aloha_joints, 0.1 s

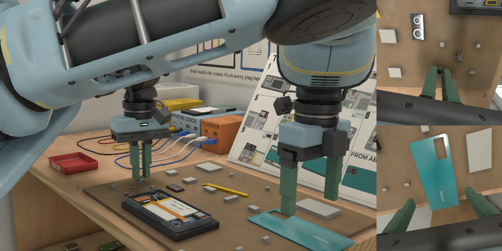R joints -20 124 39 96 110 -71 -50, 523 -404 869, -1 1 -100, 98 -22 -1, 92. L joints 122 7 -93 80 -90 87 -40, 524 -27 832, 0 0 -100, -92 40 0, 11. Torso joints 330. Base. Camera -87 -682 1122, 74 64 -21, 65 -76 0
[2.122, 0.115, -1.624, 1.403, -1.567, 1.514, -0.696, 0.10, -0.351, 2.170, 0.685, 1.671, 1.918, -1.244, -0.872, 0.84, 0.330, 0.000, 0.000, 0.000]

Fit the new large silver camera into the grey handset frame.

[2.120, 0.114, -1.625, 1.402, -1.568, 1.512, -0.697, 0.10, -0.351, 2.170, 0.685, 1.670, 1.919, -1.244, -0.873, 0.84, 0.330, 0.000, 0.000, 0.000]
